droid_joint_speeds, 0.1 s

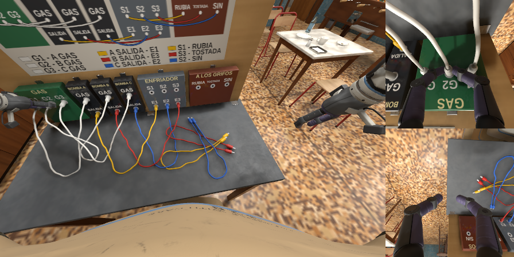R joints 143 60 -126 128 -77 16 54, 341 -363 242, 20 4 -98, -17 98 0, 27, tips 0 -22 146, 0 21 146. L joints 111 78 -122 75 -40 4 5, 494 631 170, 64 6 -77, -9 100 0, 10, tips 0 11 145, 0 -15 146. Torso joints 527. Base. Head 0 54. Camera 88 1 567, 59 0 -81, 0 -100 0

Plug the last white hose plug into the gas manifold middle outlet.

[0.00, 0.00, 0.00, 0.00, 0.00, 0.00, 0.00, 0.79, 0.000, 0.000, 0.000, 0.000, 0.000, 0.000, -0.05, -0.08, 0.00, -0.12, 0.03, 0.06, 0.01, 1.00, 0.000, 0.000, 0.000, 0.000, 0.000, 0.000, 0.000, 0.000, 0.000, 0.00, 0.00, 0.00]
